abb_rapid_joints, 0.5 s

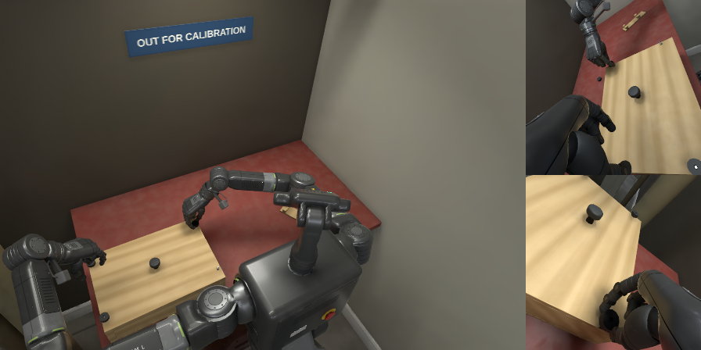R joints 78 9 -77 78 87 -62 -21, 470 120 962, 0 -1 -100, 9 100 0, 1, tips 1 35 124, 29 57 125, 6 44 69, -10 42 60, -21 41 55. L joints 82 93 -63 91 124 -91 -61, 337 479 1102, 0 0 -100, -41 91 0, 28, tips 15 -17 124, 15 -77 126, 7 -43 74, -10 -40 66, -22 -39 60. Torso joints 318. Base. Camera -318 369 2026, 59 -41 -69, -49 -87 9
T_ROB_R: MoveAbsJ [77.7,9.0,-77.2,77.8,86.6,-62.3,-20.9], vmax, fine, tool0;
T_ROB_R: g_MoveTo 0.8;
T_ROB_R: Set_thumb [0.8,35.2,123.8];
T_ROB_R: Set_index [29.0,57.4,124.8];
T_ROB_R: Set_middle [6.5,44.5,68.6];
T_ROB_R: Set_ring [-9.7,42.5,60.4];
T_ROB_R: Set_little [-21.2,40.5,54.7];
T_ROB_L: MoveAbsJ [82.1,92.8,-63.0,91.4,124.3,-91.2,-61.1], vmax, fine, tool0;
T_ROB_L: g_MoveTo 27.9;
T_ROB_L: Set_thumb [15.4,-17.1,124.3];
T_ROB_L: Set_index [14.6,-76.8,125.5];
T_ROB_L: Set_middle [6.5,-43.3,74.0];
T_ROB_L: Set_ring [-9.6,-40.2,65.7];
T_ROB_L: Set_little [-21.7,-38.8,59.7];
Set_torso [318.3];
Set_base [0.0,0.0,0.0];

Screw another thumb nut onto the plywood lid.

T_ROB_R: MoveAbsJ [77.6,9.1,-77.2,78.0,86.5,-62.2,-20.8], vmax, fine, tool0;
T_ROB_R: g_MoveTo 0.0;
T_ROB_R: Set_thumb [16.1,40.7,120.9];
T_ROB_R: Set_index [20.3,49.9,121.1];
T_ROB_R: Set_middle [6.5,44.5,69.6];
T_ROB_R: Set_ring [-9.7,42.5,61.4];
T_ROB_R: Set_little [-20.8,40.6,54.8];
T_ROB_L: g_MoveTo 28.0;
T_ROB_L: Set_thumb [15.7,-17.4,124.5];
T_ROB_L: Set_index [14.6,-76.6,125.6];
T_ROB_L: Set_middle [6.5,-43.2,73.7];
T_ROB_L: Set_ring [-9.7,-40.3,65.8];
T_ROB_L: Set_little [-21.5,-38.8,59.7];
Set_base [-0.1,0.1,0.0];
